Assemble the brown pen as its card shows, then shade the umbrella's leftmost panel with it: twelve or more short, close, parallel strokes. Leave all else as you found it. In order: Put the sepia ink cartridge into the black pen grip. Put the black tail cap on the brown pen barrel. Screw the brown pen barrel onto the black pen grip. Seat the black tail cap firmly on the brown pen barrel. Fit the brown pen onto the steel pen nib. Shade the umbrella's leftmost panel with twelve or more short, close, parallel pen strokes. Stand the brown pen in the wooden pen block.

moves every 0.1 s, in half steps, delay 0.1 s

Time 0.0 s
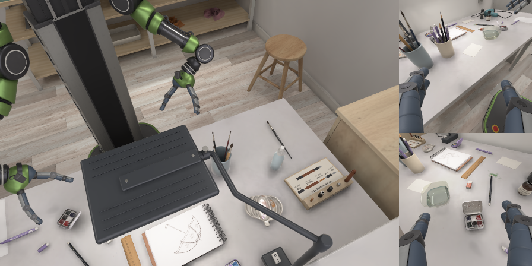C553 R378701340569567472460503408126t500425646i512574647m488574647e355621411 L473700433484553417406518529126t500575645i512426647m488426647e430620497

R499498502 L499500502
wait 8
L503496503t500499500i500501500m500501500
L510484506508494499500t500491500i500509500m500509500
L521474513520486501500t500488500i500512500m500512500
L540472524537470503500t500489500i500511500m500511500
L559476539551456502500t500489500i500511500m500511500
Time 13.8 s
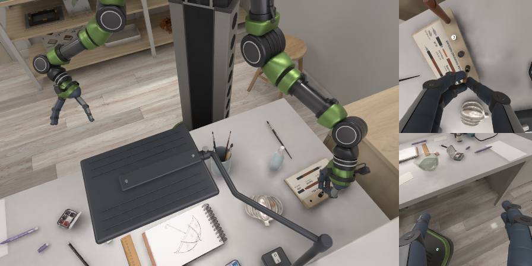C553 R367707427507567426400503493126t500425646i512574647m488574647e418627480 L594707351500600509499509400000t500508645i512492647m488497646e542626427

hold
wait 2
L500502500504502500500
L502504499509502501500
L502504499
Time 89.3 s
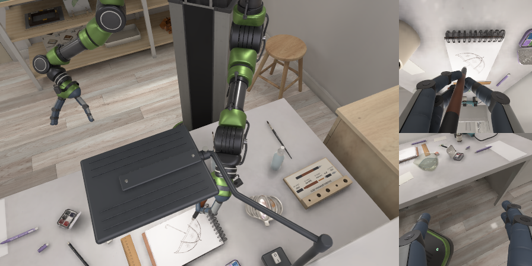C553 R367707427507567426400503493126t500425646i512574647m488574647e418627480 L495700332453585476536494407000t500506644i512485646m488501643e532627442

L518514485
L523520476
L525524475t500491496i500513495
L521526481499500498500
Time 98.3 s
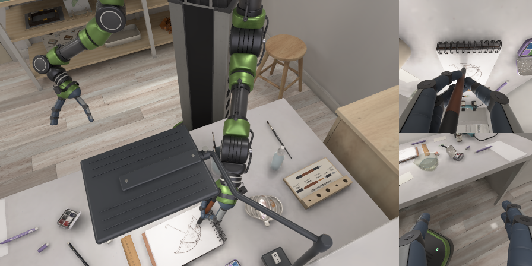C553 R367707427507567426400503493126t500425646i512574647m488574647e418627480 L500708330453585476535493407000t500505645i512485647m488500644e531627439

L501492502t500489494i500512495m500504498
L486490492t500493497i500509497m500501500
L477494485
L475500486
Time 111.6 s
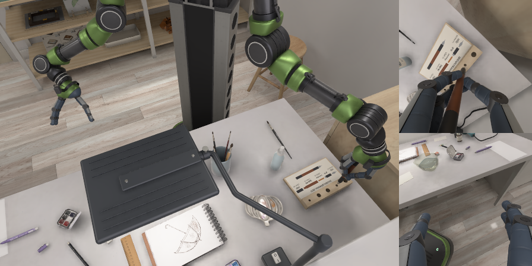C553 R367707427507567426400503493126t500425646i512574647m488574647e418627480 L614701358490600501585509448000t500504644i512486647m488500645e545625427

L501500502
hold
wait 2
L501500502499500498500
L501502504500500494500
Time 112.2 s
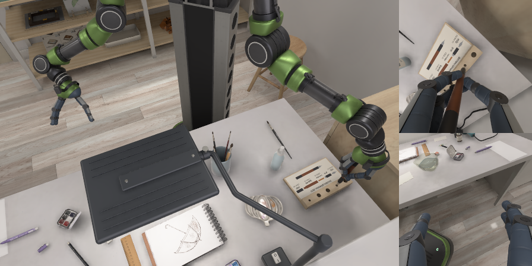C553 R367707427507567426400503493126t500425646i512574647m488574647e418627480 L615702358490600501585509448000t500504644i512486647m488500645e545625427

L500504504500498494500
L499504503
L499506503
L501510502
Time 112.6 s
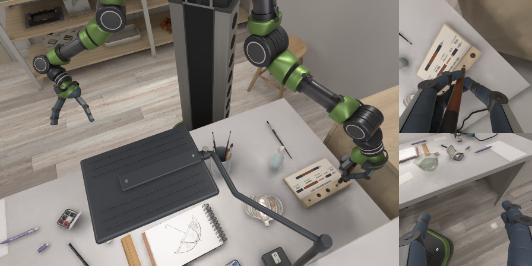C553 R367707427507567426400503493126t500425646i512574647m488574647e418627480 L615703359493600501586506449000t500504644i512486647m488500645e545626427

L501512502
L501512502
L501512502
L501510502
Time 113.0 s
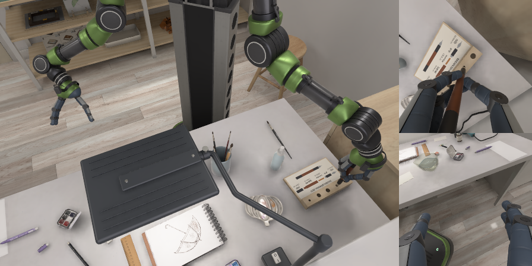C553 R367707427507567426400503493126t500425646i512574647m488574647e418627480 L615705359493600501586506449000t500504644i512486647m488500645e545625427

L499510503
L501508502
L501506502
L501504502
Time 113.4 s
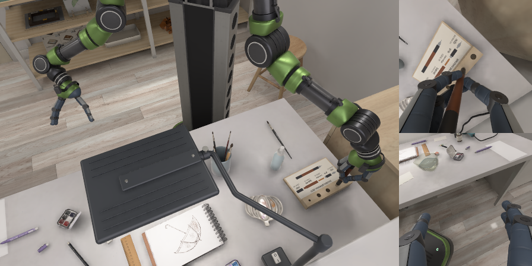C553 R367707427507567426400503493126t500425646i512574647m488574647e418627480 L615706359493600501586506449000t500504644i512486647m488500645e545625426

L501506502
hold
L501500502
hold
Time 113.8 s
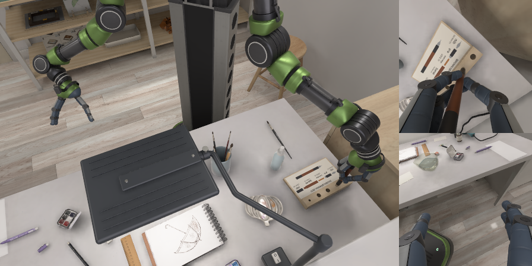C553 R367707427507567426400503493126t500425646i512574647m488574647e418627480 L615706359493600501586506449000t500503644i512486647m488500645e546625426

hold
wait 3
L499504503
L497510503
L497512503
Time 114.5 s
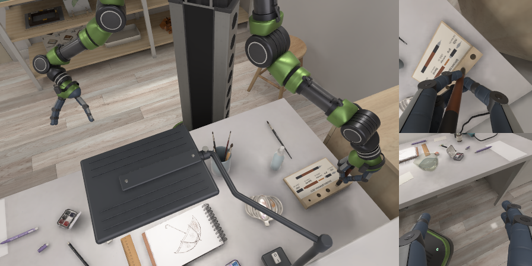C553 R367707427507567426400503493126t500425646i512574647m488574647e418627480 L615707359493600501586506449000t500503644i512486647m488500645e546625426

L496516506t500490495m500504498
Lt500498498i500507497m500497500
L498516505t500513501i500495499m500483502
Lt500524501i500487499m500473502
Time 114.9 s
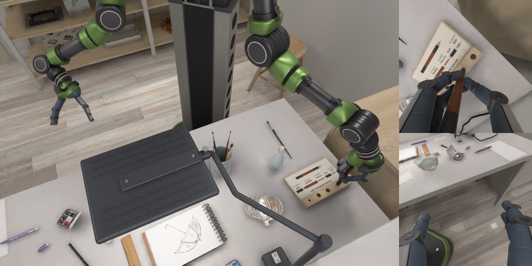C553 R367707427507567426400503493126t500425646i512574647m488574647e418627480 L614707359494600500586506449000t500506644i512485647m488498644e546625426

Lt500525501i500486499m500472502
L498516505t500516501i500487500m500474502
Li500495500m500488500
Lt500501500m500498500
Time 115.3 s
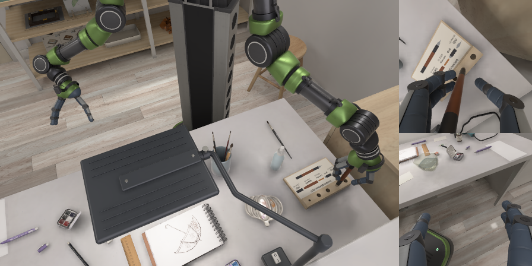C553 R367707427507567426400503493126t500425646i512574647m488574647e418627480 L615707359494600500586506449040t500529646i512472646m488471647e546625426

Li500501500m500503500
hold
hold
L498516505
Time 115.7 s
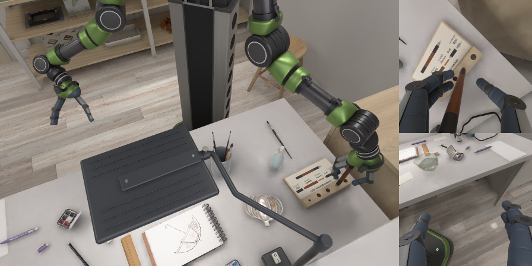C553 R367707427507567426400503493126t500425646i512574647m488574647e418627480 L615707359494600500586506449040t500529645i512472646m488472647e546625426

L498518505
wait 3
L498520505
hold
L497518503
hold
L497516503
L499512503
L499506503
L501498502
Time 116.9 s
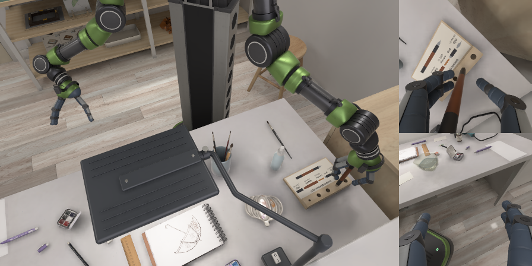C553 R367707427507567426400503493126t500425646i512574647m488574647e418627480 L614707359493600501586506449040t500529645i512472646m488472647e546625426

L501482502
L501446502
L501410502
L499398503
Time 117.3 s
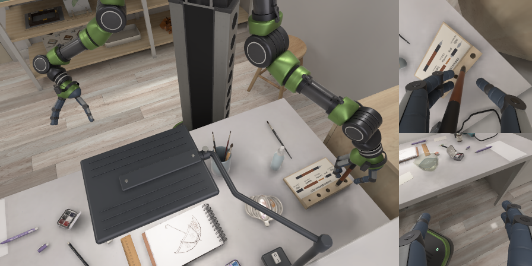C553 R367707427507567426400503493126t500425646i512574647m488574647e418627480 L615700358493600501586506449040t500529645i512472646m488472647e544626428

L500406504
L501418502
L501424502
L499426503500500500500
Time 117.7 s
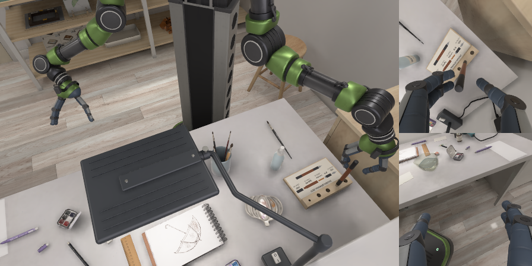C553 R367707427507567426400503493126t500425646i512574647m488574647e418627480 L615683359494600501586506449040t500529645i512472646m488472647e543626429

L496426506499500498500
L482438520493500492500
L470452533487500483500
L459464544483500479500
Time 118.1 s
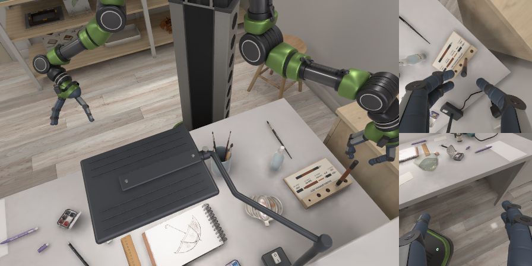C553 R367707427507567426400503493126t500425646i512574647m488574647e418627480 L612673361498600497586500449040t500529645i512472646m488472647e539627433

L454468548480500476500
L454472548480498476500
L456474547480498476500
L459476544481498477500
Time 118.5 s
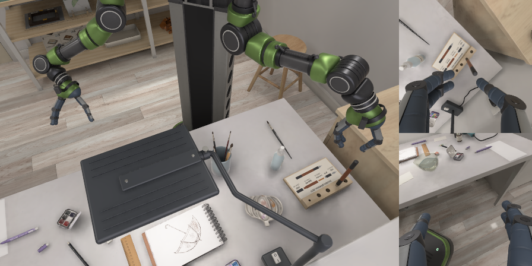C553 R367707427507567426400503493126t500425646i512574647m488574647e418627480 L604667369515598484584479451040t500529645i512472646m488472647e524627448

L462478540481500479500
L469482531485500484500
L477486524489500489500
L486492514495500493500
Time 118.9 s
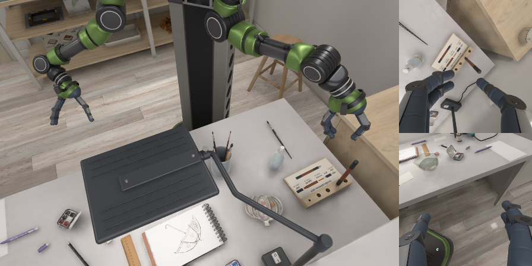C553 R367707427507567426400503493126t500425646i512574647m488574647e418627480 L599664374523594477582468453040t500529645i512472646m488472647e514624459

hold
hold
hold
hold
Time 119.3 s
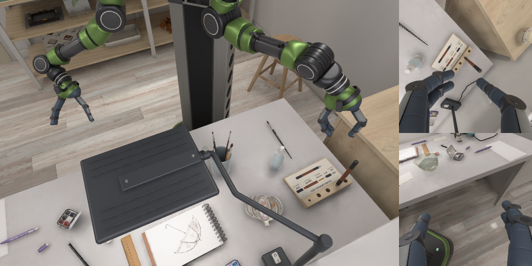C553 R367707427507567426400503493126t500425646i512574647m488574647e418627480 L598664375524594476582467453040t500529645i512472646m488472647e513623461

hold
hold
L503502501
hold
L503502501
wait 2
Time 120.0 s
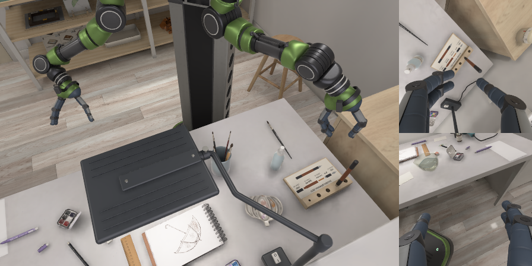C553 R367707427507567426400503493126t500425646i512574647m488574647e418627480 L598664375524594476582467453040t500529645i512472646m488472647e513623461

hold
hold
L501500502
hold
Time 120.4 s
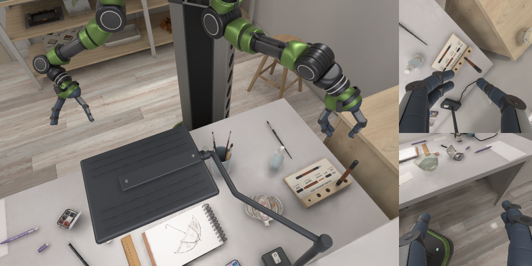C553 R367707427507567426400503493126t500425646i512574647m488574647e418627480 L598664375524594476582467453040t500529645i512472646m488472647e513623461

hold
hold
hold
hold
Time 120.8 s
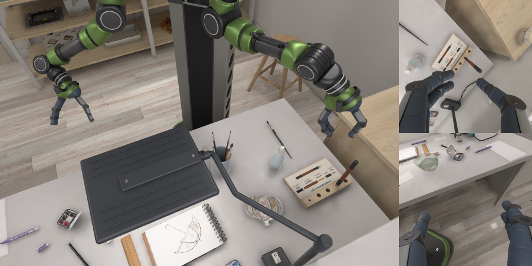C553 R367707427507567426400503493126t500425646i512574647m488574647e418627480 L598664375524594476582467453040t500529645i512472646m488472647e513623461

done
